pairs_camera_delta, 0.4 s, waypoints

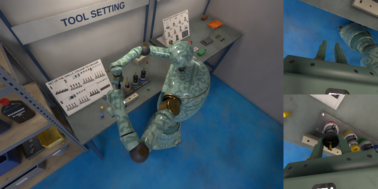R -192 -72 1153, -8 55 83, 19 -81 56, 42. L -148 130 898, -7 56 83, 71 -55 43, 24. Base. Camera 1069, 7 -55 -83

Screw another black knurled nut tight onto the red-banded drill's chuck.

R: position x=+0 y=+2 z=+3 grip=-40 | L: position x=+0 y=-1 z=+0 | base forward=+0 left=+0 turn_left=-0.1
